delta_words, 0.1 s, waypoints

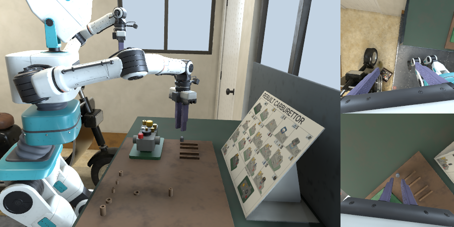R 55 372 1014, -1 100 0, 59 1 -80, 27. L -279 137 1450, 0 100 0, 22 0 -98, 128. Base. Camera 455, 1 29 96, 100 -2 0

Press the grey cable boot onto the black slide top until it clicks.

R right 8 down 26 away 5 tipright 1 L right 0 tipaway 0 B500500500
